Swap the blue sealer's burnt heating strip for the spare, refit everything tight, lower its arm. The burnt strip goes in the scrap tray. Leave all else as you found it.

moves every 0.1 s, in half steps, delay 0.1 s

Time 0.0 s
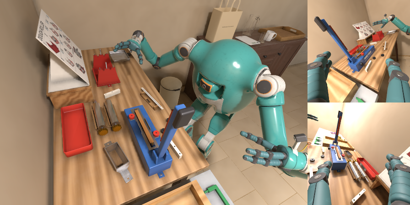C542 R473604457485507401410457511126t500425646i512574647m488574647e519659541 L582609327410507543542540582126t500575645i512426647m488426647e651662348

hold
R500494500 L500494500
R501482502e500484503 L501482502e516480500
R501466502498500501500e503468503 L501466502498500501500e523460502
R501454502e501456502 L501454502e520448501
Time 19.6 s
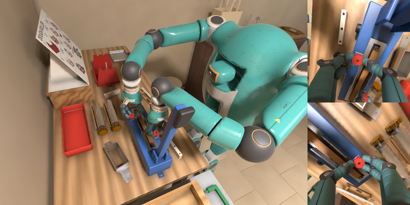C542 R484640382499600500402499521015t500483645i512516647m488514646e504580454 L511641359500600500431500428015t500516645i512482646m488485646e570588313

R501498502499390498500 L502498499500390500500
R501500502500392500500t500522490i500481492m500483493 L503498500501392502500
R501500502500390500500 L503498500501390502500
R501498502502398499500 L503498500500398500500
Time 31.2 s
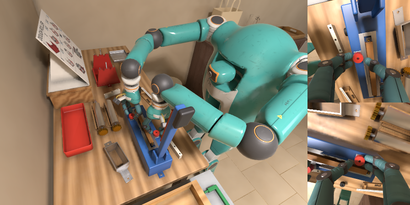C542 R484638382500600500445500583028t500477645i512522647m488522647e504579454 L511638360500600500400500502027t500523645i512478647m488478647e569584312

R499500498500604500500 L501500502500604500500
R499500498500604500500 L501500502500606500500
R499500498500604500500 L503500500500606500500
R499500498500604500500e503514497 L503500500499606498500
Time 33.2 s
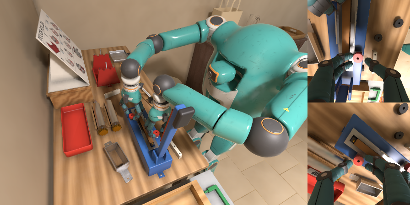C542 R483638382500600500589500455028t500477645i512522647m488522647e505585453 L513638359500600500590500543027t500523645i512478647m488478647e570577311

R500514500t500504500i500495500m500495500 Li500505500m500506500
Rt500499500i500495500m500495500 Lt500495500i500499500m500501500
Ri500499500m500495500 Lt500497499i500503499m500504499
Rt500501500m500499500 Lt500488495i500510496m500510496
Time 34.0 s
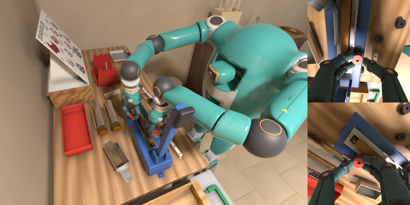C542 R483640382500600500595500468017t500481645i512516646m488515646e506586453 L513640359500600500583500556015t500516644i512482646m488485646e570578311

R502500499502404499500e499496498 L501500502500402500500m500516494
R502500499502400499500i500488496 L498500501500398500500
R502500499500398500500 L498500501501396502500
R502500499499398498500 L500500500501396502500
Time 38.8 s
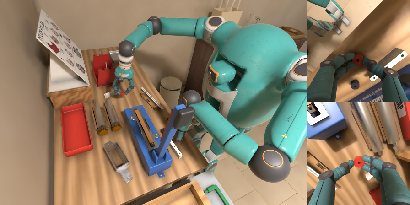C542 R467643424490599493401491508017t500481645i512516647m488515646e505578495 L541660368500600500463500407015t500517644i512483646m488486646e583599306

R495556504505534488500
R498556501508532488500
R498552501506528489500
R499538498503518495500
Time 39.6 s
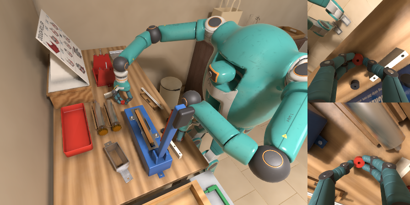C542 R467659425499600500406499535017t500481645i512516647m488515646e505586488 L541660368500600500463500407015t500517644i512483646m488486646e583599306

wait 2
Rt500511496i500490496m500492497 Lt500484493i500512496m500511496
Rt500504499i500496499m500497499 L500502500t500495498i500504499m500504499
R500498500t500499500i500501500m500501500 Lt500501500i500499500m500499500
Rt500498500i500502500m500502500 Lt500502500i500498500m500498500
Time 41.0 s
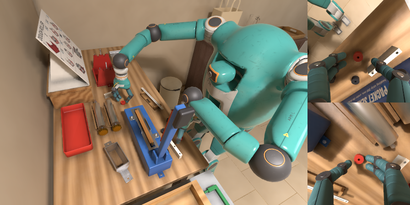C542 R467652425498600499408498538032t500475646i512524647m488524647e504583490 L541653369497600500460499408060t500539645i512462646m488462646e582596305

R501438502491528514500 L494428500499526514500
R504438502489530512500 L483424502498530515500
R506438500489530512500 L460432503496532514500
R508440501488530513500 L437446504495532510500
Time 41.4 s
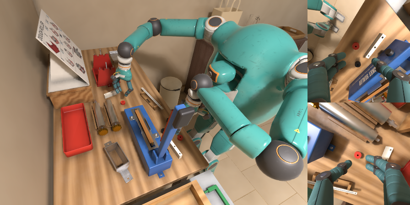C542 R467639425487599493419493558032t500475646i512524647m488524647e506577497 L537637369486599500441492419061t500540645i512462646m488461646e580587303

R517442501488528513500 L420466506495532504500
R528448505486528512500 L412482505496534501500
R541458507485530510500 L408494504496534495500
R553470509485530510500 L409498505495532491500
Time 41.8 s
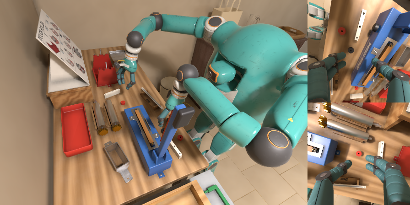C542 R473627426475596487434493575032t500475646i512524647m488524647e508572505 L518632370486599501423490437061t500540645i512462646m488461646e571582310

R560484508482528510500 L412502505494530487500
R563498509482528510500 L419506504495530486500
R563504509482528510500 L433512503498526486500
R563506509482528507500 L450518501498518489500
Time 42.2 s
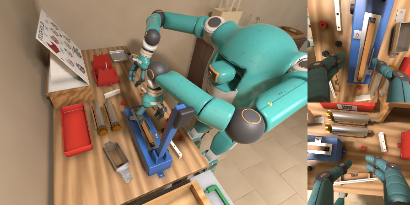C542 R485625427465592482450498587032t500475646i512524647m488524647e511572511 L502633371496600500411497454061t500540645i512462646m488461646e562579320

R556506507484524506500 L473512500499510496500
R546506505484520506500 L492504499500504500500
R527502503
hold
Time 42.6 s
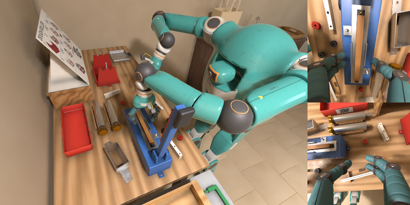C542 R496626428457587478465507593032t500475646i512524647m488524647e514574516 L498635371500600500408500460061t500540645i512462646m488461646e558578328

hold
hold
hold
L500518500
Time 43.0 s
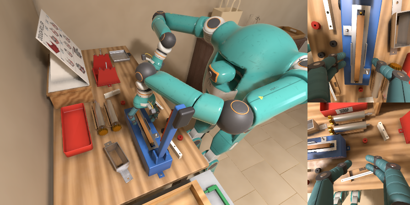C542 R496626428457587478465507593032t500475646i512524647m488524647e514574516 L498635371500600500408500460061t500540645i512462646m488461646e558579327

L501534502500502500500
R500502500 L501538502
L500528500
L500516500
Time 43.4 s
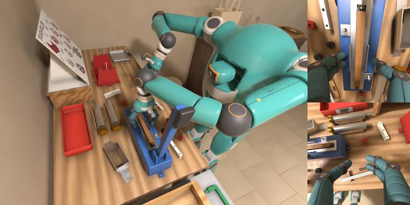C542 R496626428457588478465507593032t500475646i512524647m488524647e514574516 L498642371500600500408500461061t500540645i512462646m488461646e559582328

hold
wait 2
Lt500495500i500505500m500505500
hold
Lm500505500
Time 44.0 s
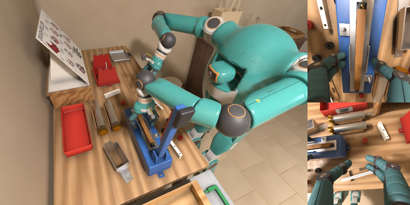C542 R496626428457588478465507593032t500475646i512524647m488524647e514574516 L498643371500600500408500461057t500537645i512464646m488463646e559582328

Lt500496500i500504500m500505500
Lt500496500i500504500m500505500
Lt500496500i500505500m500505500
Lt500496500i500504500m500505500
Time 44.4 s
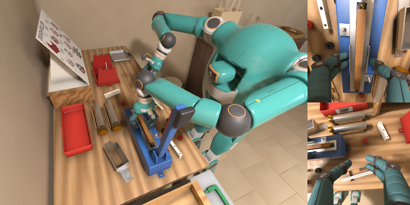C542 R496626428457588478465507593032t500475646i512524647m488524647e514574516 L498643371500600500408500461048t500533645i512468646m488468647e559582328

Lt500496500i500504500m500505500
Lt500496500i500504500m500499500
Lt500500501i500500501m500501500
Lt500494499i500504499m500506499
Lt500488497i500509498m500511498
Lt500484495i500513497m500514497
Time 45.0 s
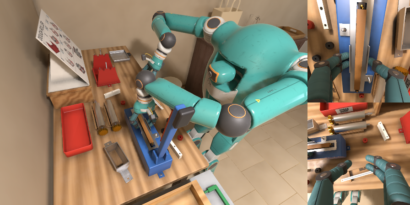C542 R496626428457588478465507593032t500475646i512524647m488524647e514574516 L498643371500600500408500461039t500528645i512472646m488472647e559582328

hold
Lt500483495i500513497m500514496
hold
L500494500
L500484500
L500476500
L498474501
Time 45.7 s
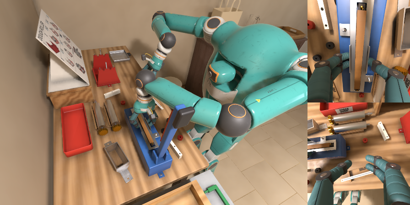C542 R496626428457588478465507593032t500475646i512524647m488524647e514574516 L498641371500600500408500461038t500528645i512473646m488473647e559581328

L507468505500500503500
L522460510498500507500
R501500489495508497500 L546462519496500511500
R502498466488520492500 L572472530496500514500
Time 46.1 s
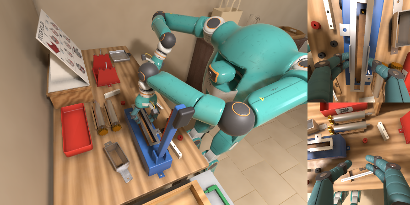C542 R496626428457588478466507594032t500475646i512524647m488524647e514575515 L501633373496600499408496460038t500528645i512473646m488473647e560578323

R503498452484526488500 L589482526498500515500
R502496448484528485500 L596486512498500515500
R501496449485530486500 L590486485496500517500
R502498448485530486500 L580488454496500517500
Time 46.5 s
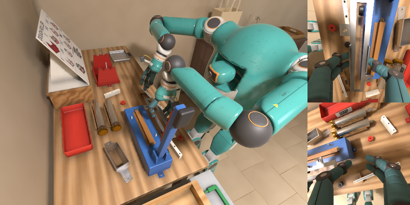C542 R496626419461589476483519597032t500475646i512524647m488524647e510579508 L517629377485599497409485461038t500528645i512473646m488473647e566578316

R502498448487530485500 L567490431498500515500
R502496448488530484500 L554490419498500515500
R501496449488530484500 L544492414496500514500
R501496449490530485500 L540492412495502515500e602478435
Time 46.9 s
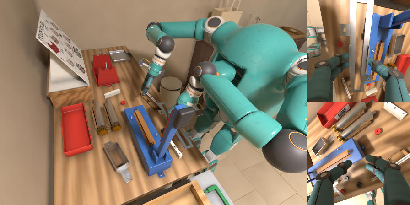C542 R497625406466591475512530595032t500475646i512524647m488524647e505585492 L533627361470595494413470461038t500528645i512473646m488473647e587576296

R502498451491530484500 L536494423496502514500e597476447
R502496451493530482500e491504441 L528494441498500510500e579482463
R499498450496530483500 L517496464498500507500e550490481
R499496450498530483500 L505496485e520494493
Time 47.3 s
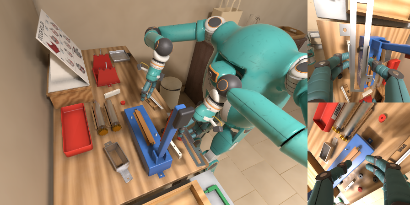C542 R497624397472593476534533588032t500475646i512524647m488524647e504587483 L539626346462592492416462462038t500528645i512472646m488473647e602572288

R500498452500530482500 L500500497e503498500
R500498452501530483500
R499498450502530485500
R500504452504532483500
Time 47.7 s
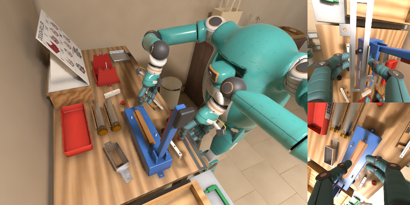C542 R497624386480596482557527577032t500475646i512524647m488524647e503587469 L540625344460591491416460463038t500528645i512472646m488473647e604572287

R502506453505530485500
R500512455505530485500
R500520460508530485500
R501528467511530485500
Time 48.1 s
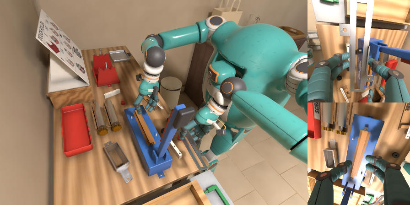C542 R498625376489599489577515562032t500475646i512524647m488524647e505586455 L540625344461591491416460463038t500528645i512472646m488473647e604572287

R500534476509530486500
R500536484509528489500
R499528493506520492500
R500514497
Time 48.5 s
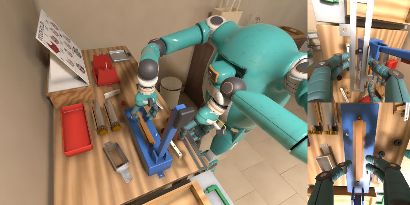C542 R498633370499600500591501542032t500475646i512524647m488524647e509588443 L540625344461592491416460463038t500528645i512472646m488473647e604572287

R500504500500502500500
hold
hold
hold
R500518500500502500500
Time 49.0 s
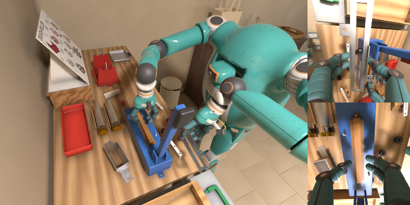C542 R498634370500600500591500540032t500475646i512524647m488524647e509588443 L540625344461591491416460463038t500528645i512472646m488473647e604572287

R500534500
R500536500
R500528500
hold
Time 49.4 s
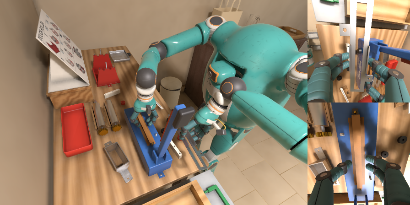C542 R498640370500600500592500540032t500475646i512524647m488524647e510591443 L540625344461592491416460463038t500528645i512472646m488473647e604572287

R500504500
hold
hold
Rt500504500i500495500m500496500
Rt500505500i500494500m500495500
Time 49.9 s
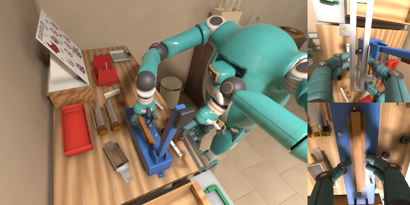C542 R498642370500600500592500540032t500475646i512524647m488524647e510592443 L540625344461591491416460463038t500528645i512472646m488473647e604572287

Rt500505500m500495500
Rt500505500i500494500m500495500
Rt500505500i500494500m500495500
Rt500505500i500494500m500495500
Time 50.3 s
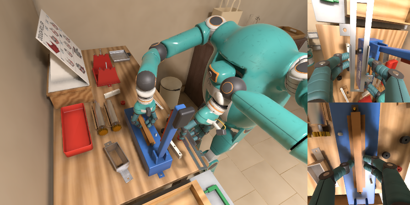C542 R498642370500600500592500540019t500482645i512517647m488518647e510592443 L540625344461591491416460463038t500528645i512472646m488473647e604572287

Rt500505500i500494500m500495500
Rt500500499i500499500m500495500
Rt500503499i500497499m500498500
Rt500508497i500493497m500496498
Rt500513495i500491496m500493497
